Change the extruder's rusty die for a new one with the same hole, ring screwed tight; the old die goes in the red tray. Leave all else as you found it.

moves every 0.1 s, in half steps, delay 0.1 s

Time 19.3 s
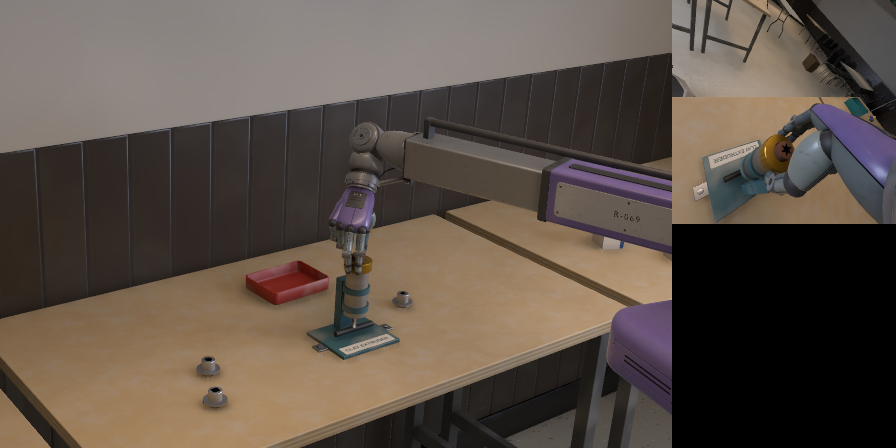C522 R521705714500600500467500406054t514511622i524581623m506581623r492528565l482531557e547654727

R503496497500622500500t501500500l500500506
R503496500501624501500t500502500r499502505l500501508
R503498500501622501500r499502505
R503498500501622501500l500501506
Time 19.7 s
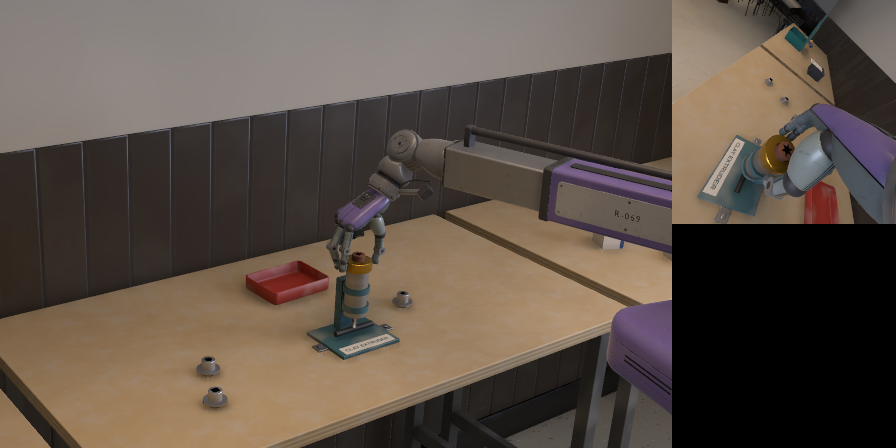C522 R521705714501600500409501458061t515509622i524585623m506585623r492530572l482531564e564654714

R503498497501622501500r500501503l500501502
R503496497504622502500r500500502l500501502
R501496499504620502500l500501502
R500496500503622500500
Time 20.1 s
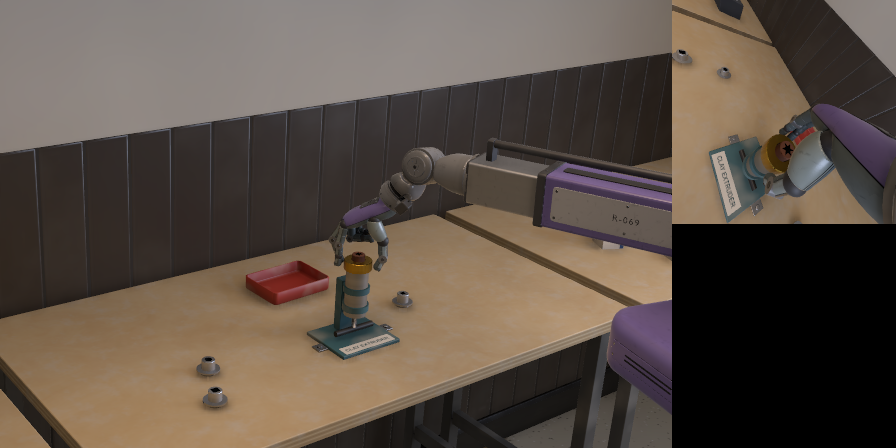C522 R521705714501600499408502539060t515510622i524585623m506585623r491532577l482532569e570654695

R500496500503624500500
R501496501503624500500
R503496500503624500500
R503498500501624499500
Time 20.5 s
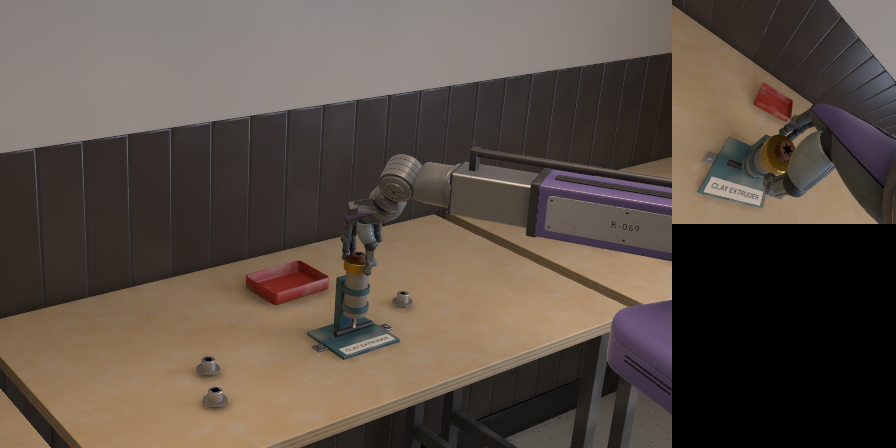C522 R521705714500600499466501594060t515510622i524585623m506585623r491532578l481532570e558654680

R503498500503624497500
R501498501502622496500
R501496499500620497500i500501500m500499500
R501496499500606497500t500504500i500497500m500495500
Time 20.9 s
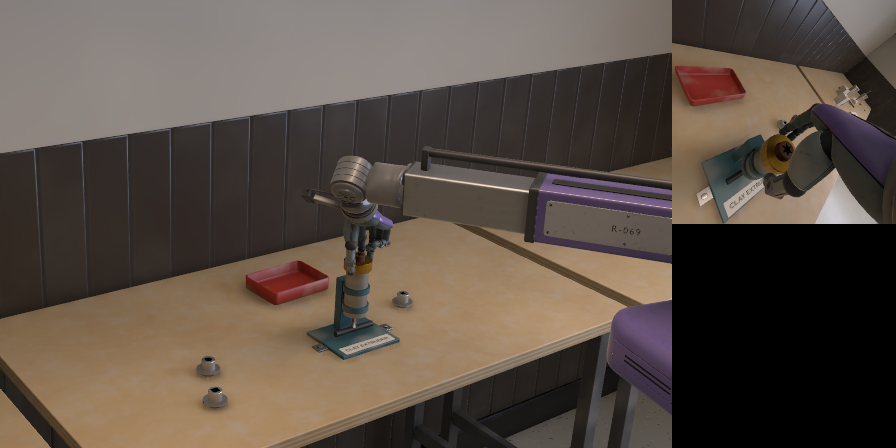C522 R522705715499600500547500588060t515510622i524585623m506585623r491532578l481532570e537654680

R501496499500584497500t500507500i500493500
R503498500499552499500t500509500i500490500m500495500
R503496500499524499500t500502500i500497500m500494500
R503496500t501499500i500501500m500498499
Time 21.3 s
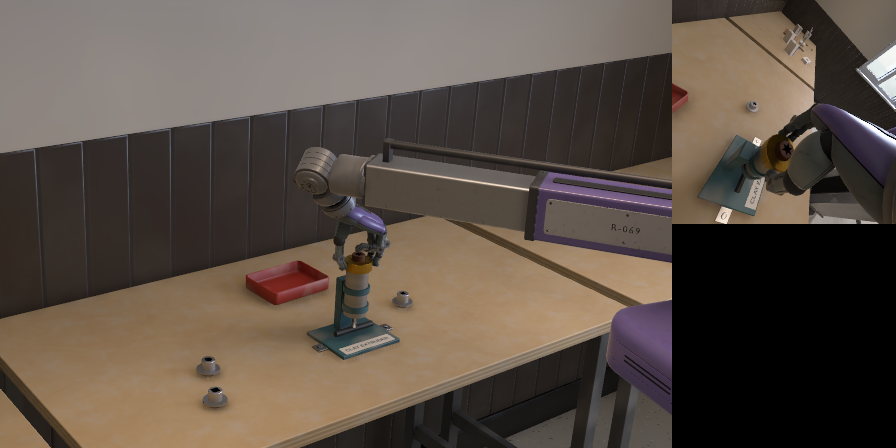C522 R521705714499600501588500548050t514515622i524580623m506581623r491532578l481532570e523654689

Rt503517497i499493500m500491498r500499497l501500498
Rt504534490i498483498m500483495r500499496l502499496
R503498500500494500500t505542484i498478496m500478493r500499496
R503498500500478500500r500499496l502499496
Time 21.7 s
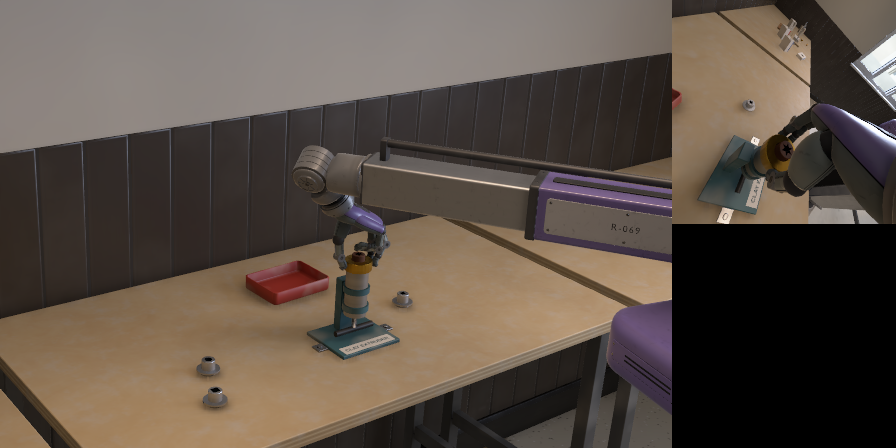C522 R521705714500600500589500546047t515516622i523578623m506578623r491531576l482532568e522654689

R503498500500454500500t505541484i498477495m499476492r500499496l502499496
R501498501500424500500t504537487i498479497m499478494r500499496
R501498501500402500500t503532490i499482498m500481495r500499496l501499496
R501498501501392501500t502525493i499486498m501486496r500499496l501499496
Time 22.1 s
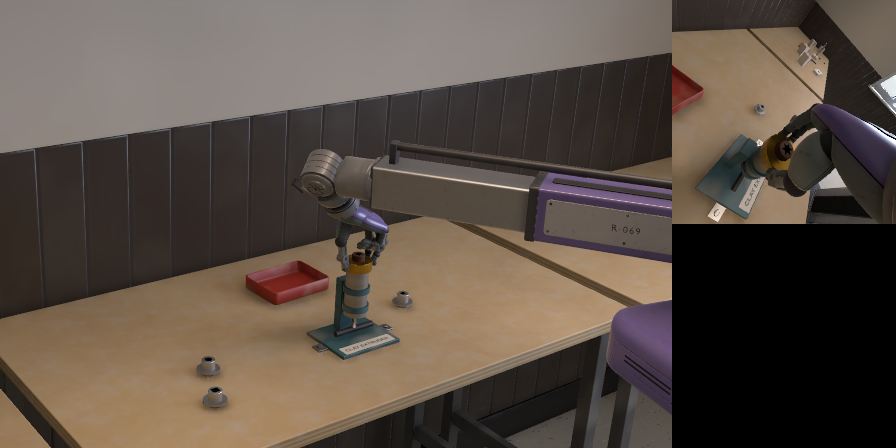C522 R521705714500600500572500569046t515517622i523578623m505577623r492530572l484531563e528654684

R500498500501390501500t502519496i500490499m501489498r500499496l500500497
R500498500501390501500t502514497i500493499m500492498r500499496l500500498
R500498500501390501500t501510499i500495500m500494499r500499496
R500498500501390501500i500496500r500500496l500501499
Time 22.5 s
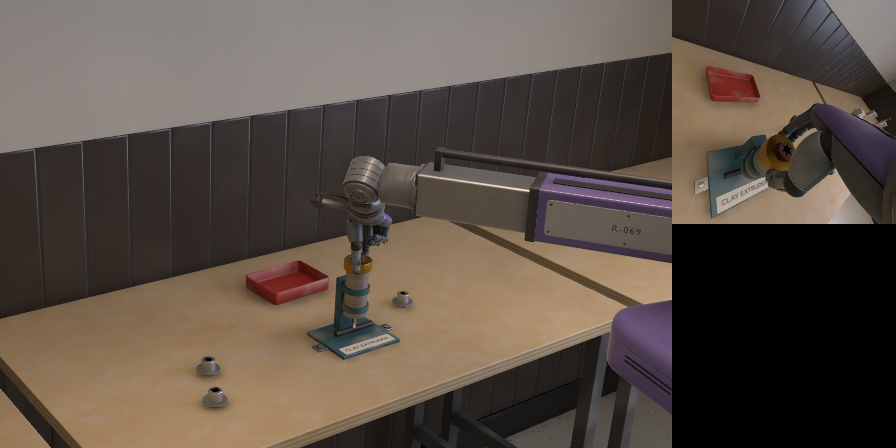C522 R521705715501600500506500600047t514516622i524578623m506577623r492528568l483530559e547654678

R501498499501390501500t502514498i499494500m500492499
R501498499499390501500t503521495i499490499m500489497
R501498499499390501500t503524494i499488499m500487497r500501497
R501498499500388503500t503526493i499486498m500485496l501500500
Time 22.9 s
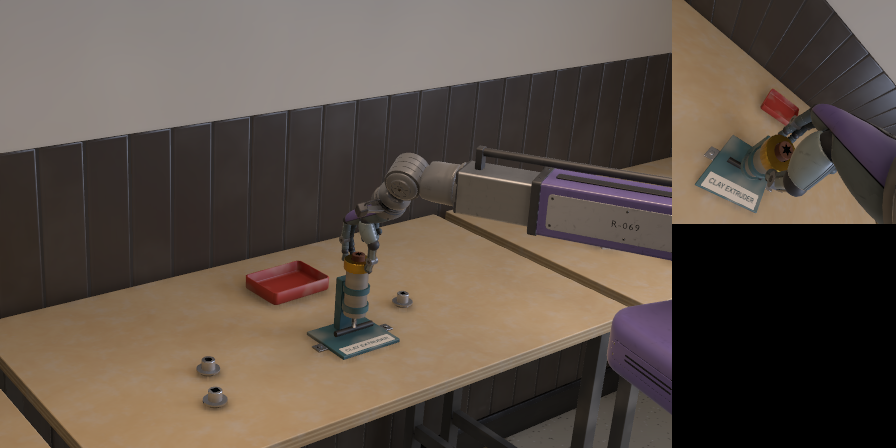C522 R521705715501600500437501577047t515516622i523578623m506578623r492528566l483531557e564654684

R501498499500388503500t503525493i499487498m500486496
R501498499499388501500t503524494i499488498
R501498499500390500500i499488499m500487497
R501498499499388501500
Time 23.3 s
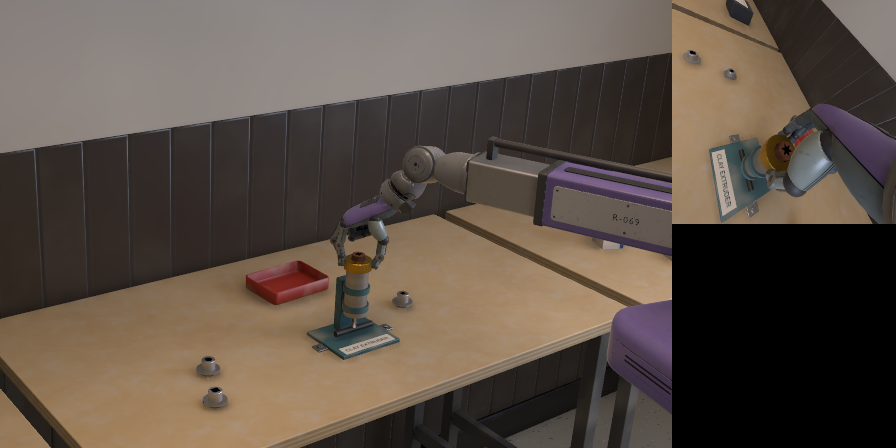C522 R521705715501600500401501513046t515516622i524577623m506577623r492529565l483531557e570654701

R503498497499388501500
R503498497499388501500t501523495i499489499m500488497
R503498497500390500500t501522495i499490499m500489497
R503498497499388499500t501521495
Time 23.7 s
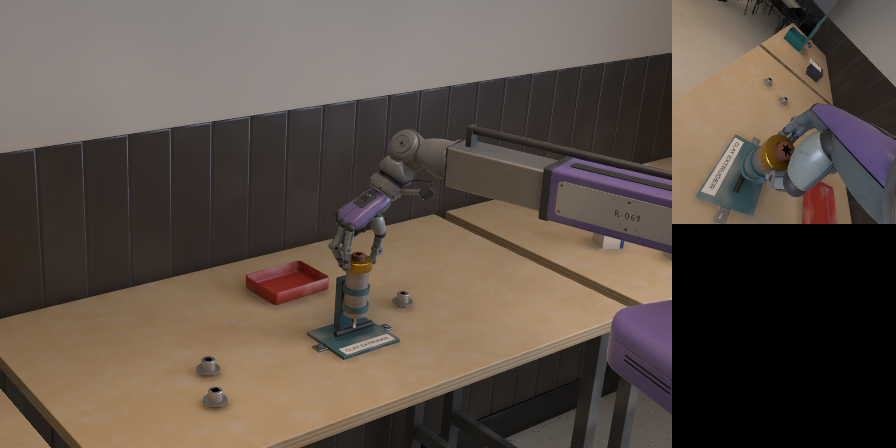C522 R521705714500600501419500442047t515515622i523577623m506577623r492529565l483531557e562654718

R501498499499396499500t501514497i500494499m500493498
R501498499499410499500t500503500i500499500m500498500r500500499
R503498497500438500500t500499500i500501500m500501500r500500501
R504498499r499500500
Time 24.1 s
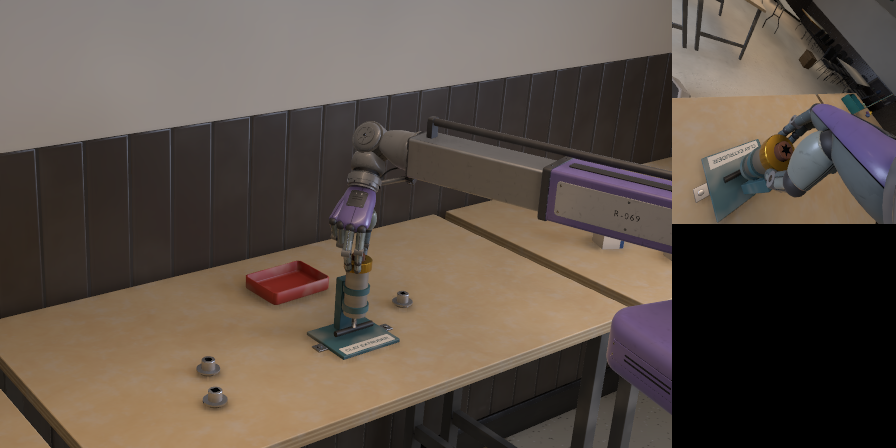C522 R521705714500600500470500405047t516515622i524578623m506577623r492529565l483531557e545654727

R503498500501500499500t499500500i500501500m500501500r500500499
R503498500501526499500t499499500i500501500m500501500r500500499
R501498499500550500500t499496500i500504500m500504500
R501498499500582500500t500494500i500506500m500507500r500500503l499501504
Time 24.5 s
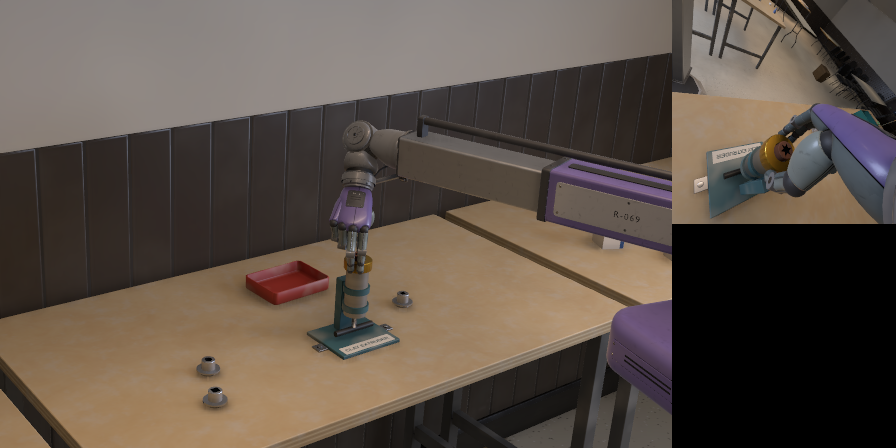C522 R521705714500600500483500402051t515513622i524580623m505579623r492529565l483531557e543654727

R503498500500608500500t500496500r499501507l499500505
R504498499500620500500t500499500m501503500r499501505l499501509
R504496499500624503500t500502500l500500505
R503496500501624501500r500501503l500501505
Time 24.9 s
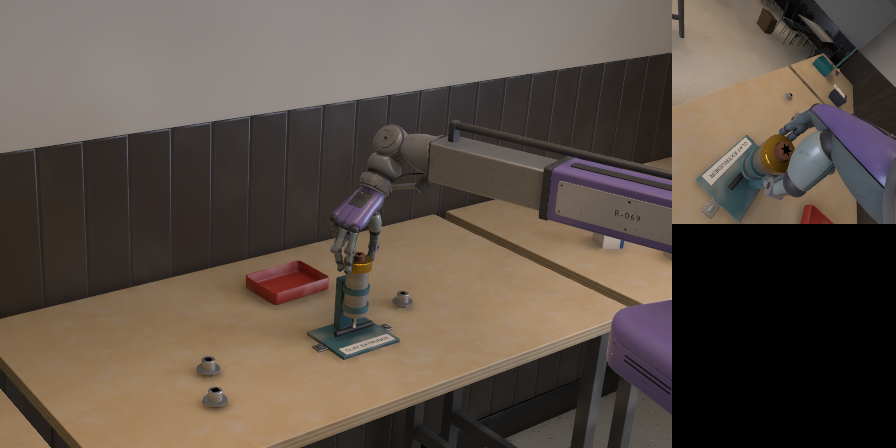C522 R521705714501600500427501432062t515508622i524585623m506585623r492530571l482531562e558654721

R503496500501622501500r500501503l500501504
R501498499503622503500r500501503l500501502
R501498499504622502500r500501503l500501502
R501496499504622502500l500501502
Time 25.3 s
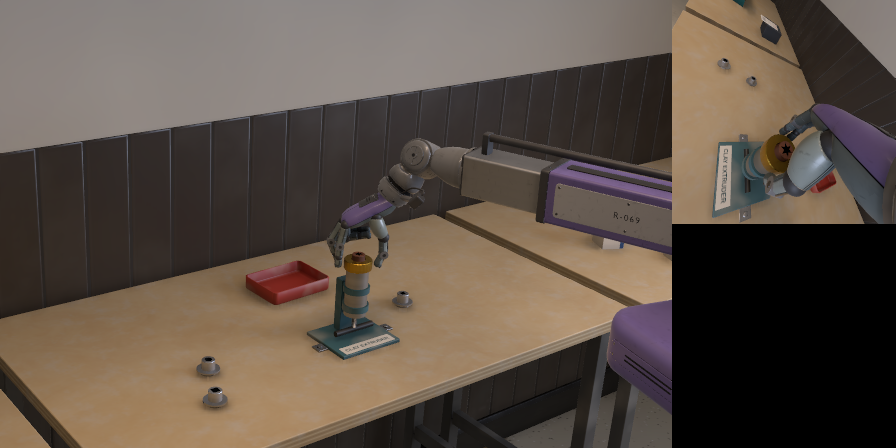C522 R521705715501600499400501498060t515510622i524585623m506585623r492531574l482532567e570654702

R500496500503622500500r500500502
R501496501504624502500r500500502l500500503
R501496501503624500500
R503496500503624500500
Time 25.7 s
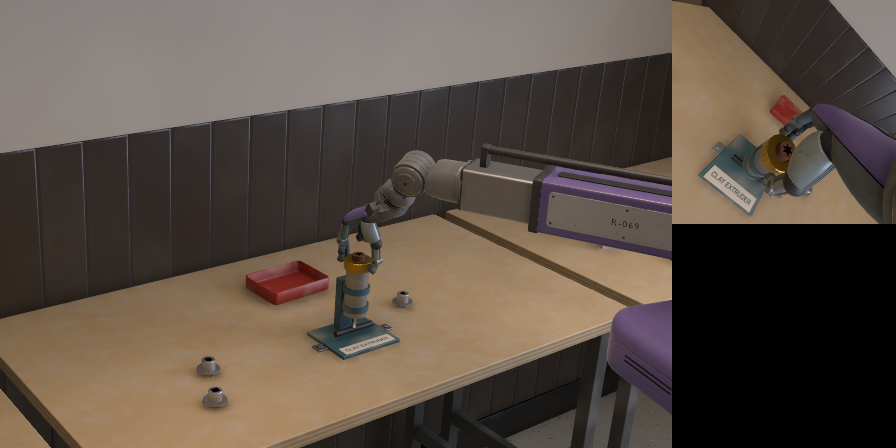C522 R521705714501600498439502579060t515510622i524585623m506585623r492531577l482533569e564653685

R503496500503624500500
R501496501504622499500
R500496500503622497500
R500498500500622497500
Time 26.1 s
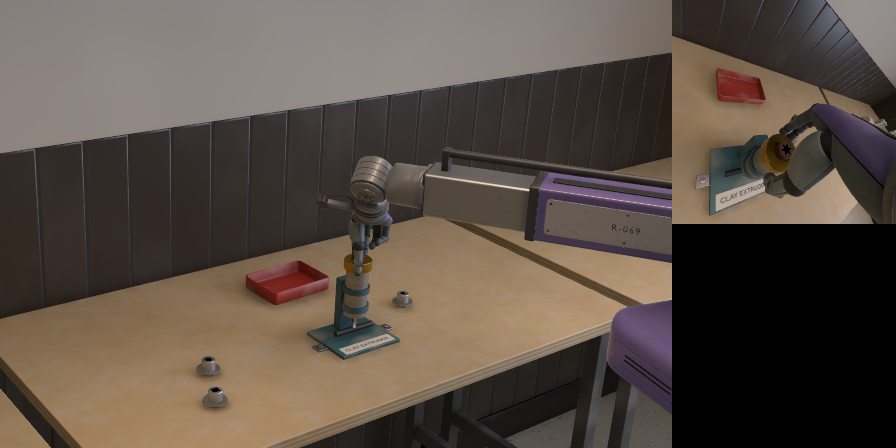C522 R522705715499600499518501598060t515510622i524585623m506585623r492531578l481532570e545654678

R501498499500616497500t500502500i500498500m500497500
R503496500500596497500t500505500i500495500m500495500
R503496500500570497500i500492500m500495500
R503496500499538499500i500496500m500494500
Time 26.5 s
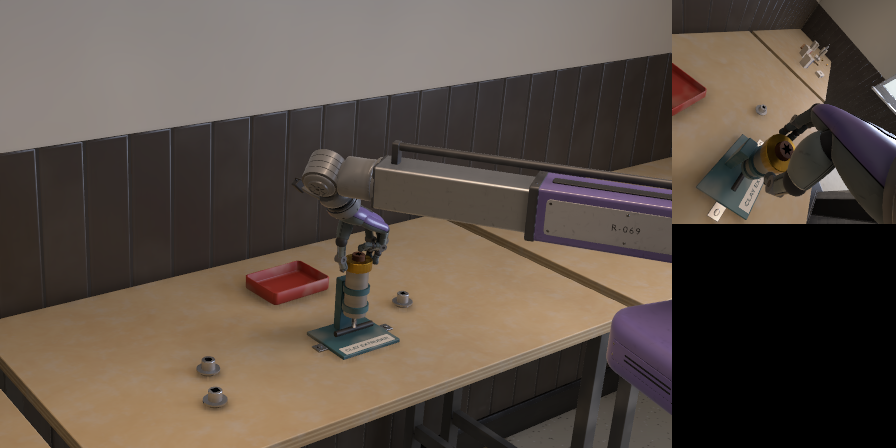C522 R521705714499600500576500565058t515511622i524584623m506584623r492531578l481532570e526654686

Rt500497500i500496500m500495500
R501496499500502500500t501501499i500499500m500498499
R501498499t502519496i499490499m500490497r500499497l501500498
Rt503536489i498482497m499481494r500499496l502499496
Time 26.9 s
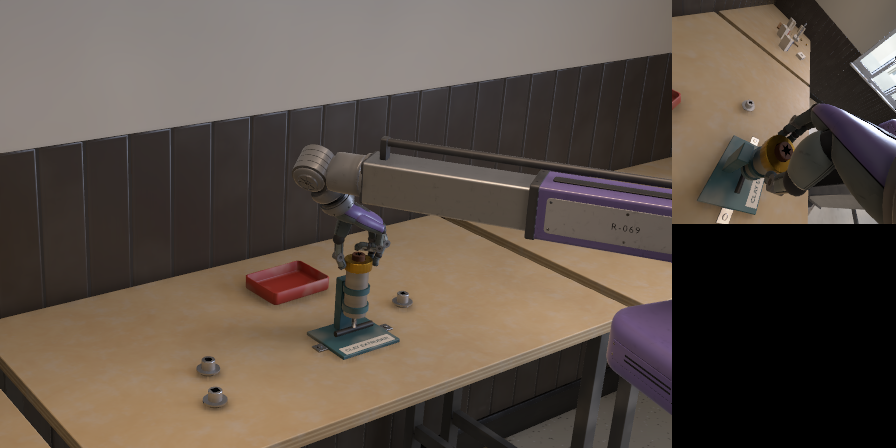C522 R522705715500600500589500545051t515512622i524579623m506579623r492531578l481532570e522654690

R501498499500486500500t504541485i498477496m499477492r500499496
R503496500500466500500r500499496l502499496
R503496500500438500500i498477495m500476492r500499496l501499496
R503498500500412500500t503537487i498478496m500477493r500499496l501499496
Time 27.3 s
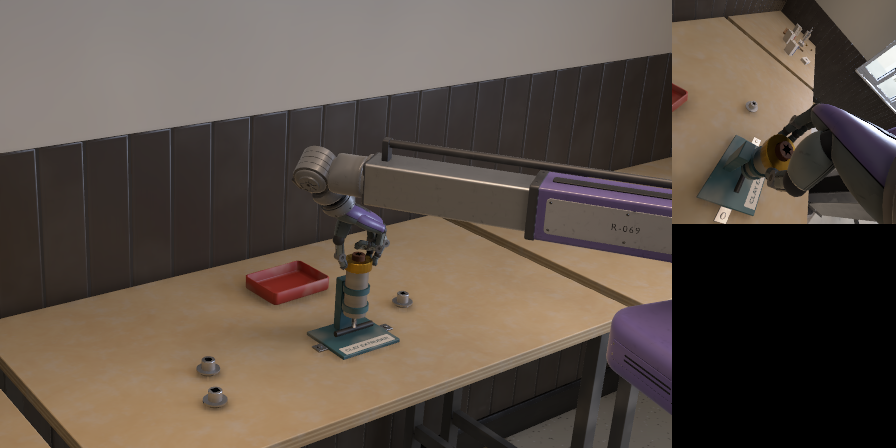C522 R521705715500600500586500550046t516517622i524577623m506578623r492530575l483531567e524654688

R503498500500394500500t502531490i498482497m500481495r500499496l501499496
R501498499501388501500t501525493i499486498m499485496r500499496l501500496
R501498499501388501500t500518496i499490499m499489498r500499496
R501498499501388501500t500513497i499493499m500491498r500499496l500500498
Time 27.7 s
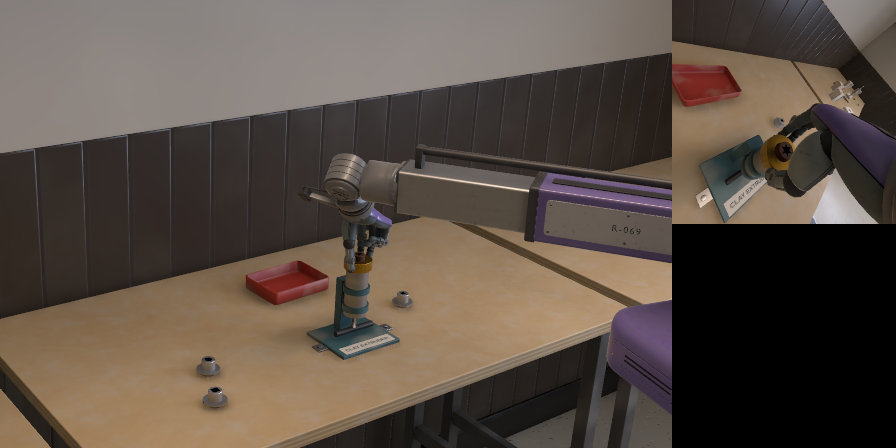C522 R521705715501600499534501594046t516516622i524577623m506578623r492529570l484530561e539653679

R501498499501390501500t499509499i499494500m500493499r500499496l500500498
R503498500500390503500m500492498r500500496
R501498499500390503500t500514497i499491499m500490497l500501499
R501498499500388503500t501523494i499487498m500486496
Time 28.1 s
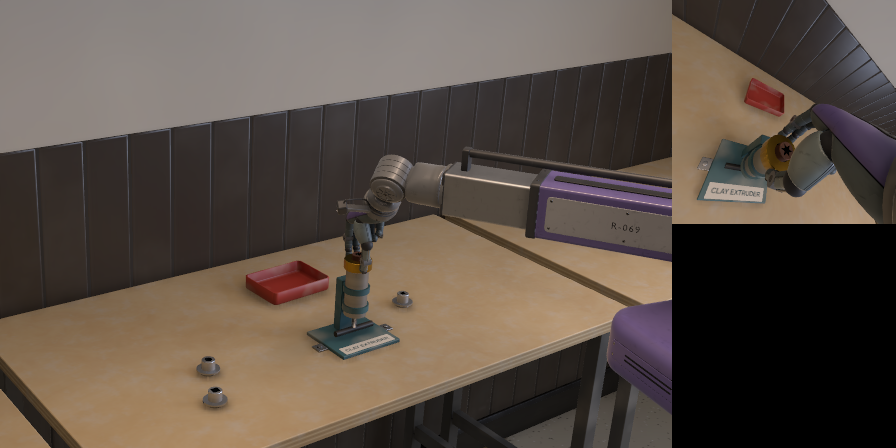C522 R521705715501600500461501592048t515515622i523578623m506578623r492528566l483530558e558653681

R503498500499388501500t501526493i499486498m500484496r499501498
R503498500499390501500t502528492i499485498m500483496
R503498500499390501500
R503498500497390503500r500500498
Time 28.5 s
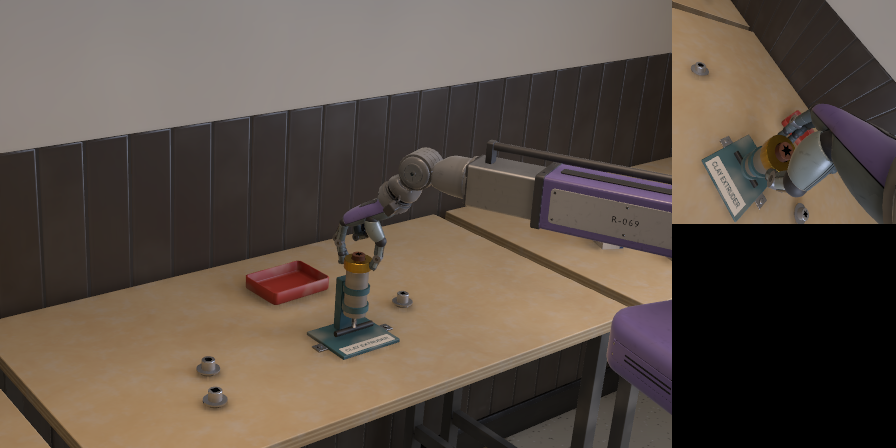C522 R521705714502600501408501540046t515516622i524577623m506578623r492529565l483531557e569653694

R501498499497388503500t501526493m500484496
R501498499497388500500t500524494i499487498m500485496
R501498499497388500500t500521495i499488499m500487497
R503498500497388500500t500519496i499490499m500488497
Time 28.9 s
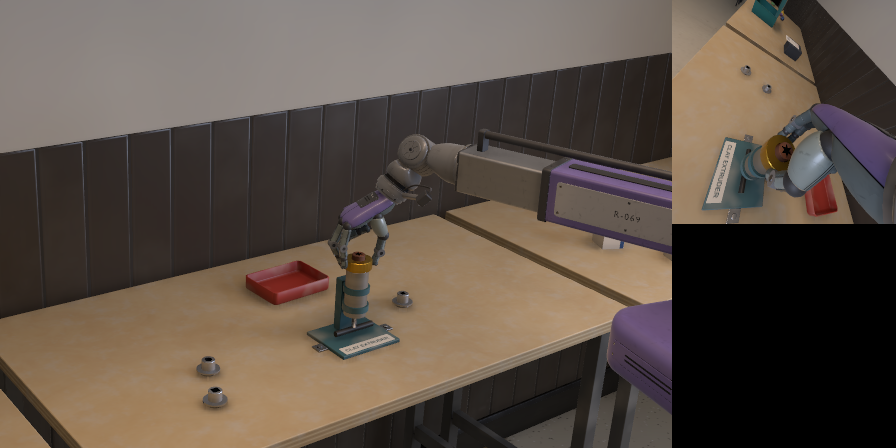C522 R521704714500600501406501467046t515516622i524577623m506577623r492529564l483531557e566653711

R503498500497388500500t500518496i499491499m500489497
R503498500496390498500t500516497i499492499m500490498
R503496500497402497500t500507499i500496500m500496499r500500499
R501496499499420499500t500501500i500500501m499500500r500500501
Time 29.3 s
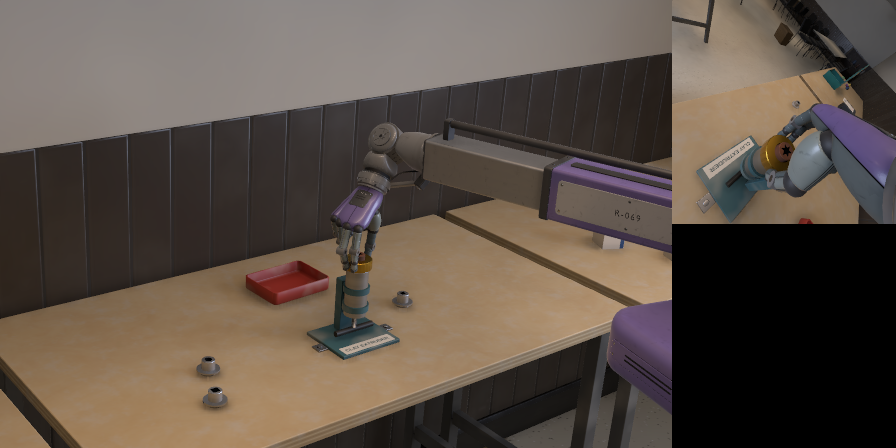C522 R521704714499600501446501416047t515515622i524577623m507578623r492529564l483531557e551653725

R501498499499452499500t500499500i500501500m500501500r499500500
R503498500499484499500m500501500r500500499
R503498500499514499500t499500500i500501500r500500499
R503498500499536499500t499499500i500502500m500502500
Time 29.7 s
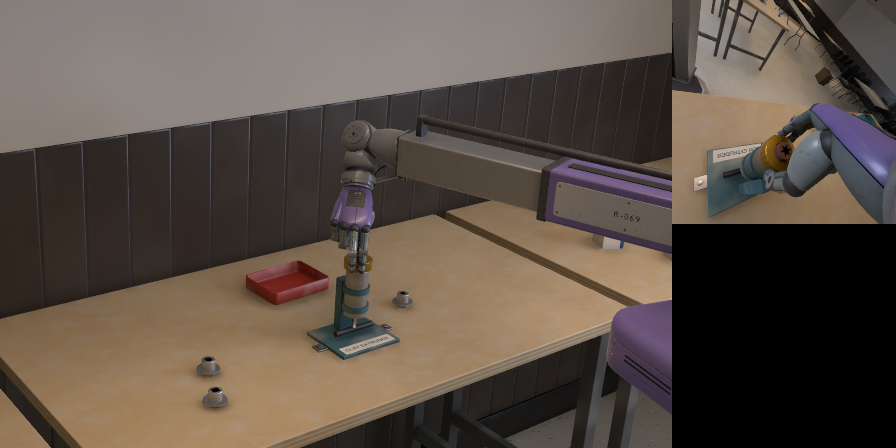C522 R521704714499600500489500401050t516513622i524579623m506579623r492529565l483531557e542653727

R501498499499566499500t499495500i500506500m500506500r500500502l500500502
R501498499500596500500t500495500m500506500r500500503l499501505
R503496500500618500500t500497500r499502509l500500506
R503496500501624501500m500501500l500501509
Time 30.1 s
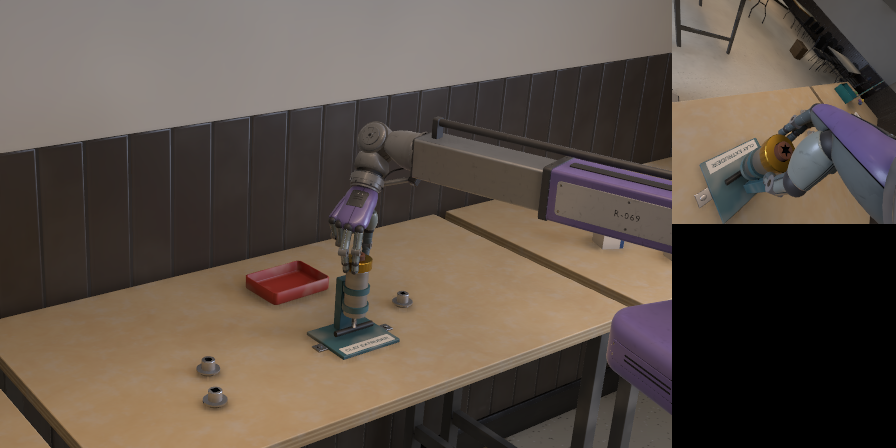C522 R521705714501600500451501413059t515510622i524584623m506584623r492529566l482531559e551653725

R503496500501624501500t500501500r500501505l500500505
R503496497501620501500r500501504l500501504
R503496497501620501500r500501503l500501502
R503498500503622503500r500501503l500501505
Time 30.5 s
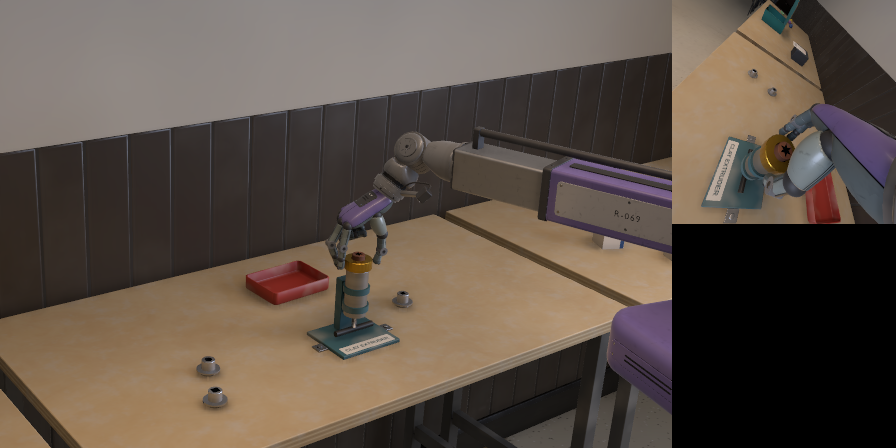C522 R521704714502600499402501478061t515509622i524585623m506585623r492530574l482532566e567653710

R501498499503622503500
R501496499503622503500r500500501l500500502
R501496499503624500500l500500501
R501496501503622500500
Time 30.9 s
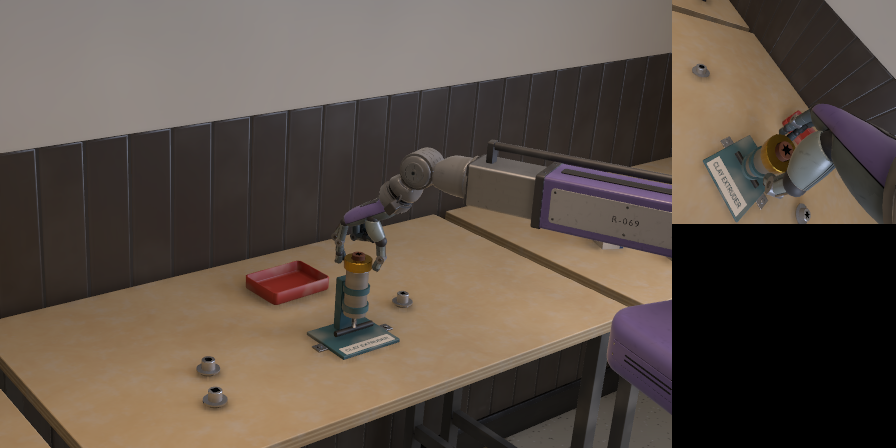C522 R521705714501600499418501557061t515510622i524585623m506585623r492531578l482532570e568653690

R501496501503622500500
R501496501503622500500
R503498500501624499500
R503498500500624497500
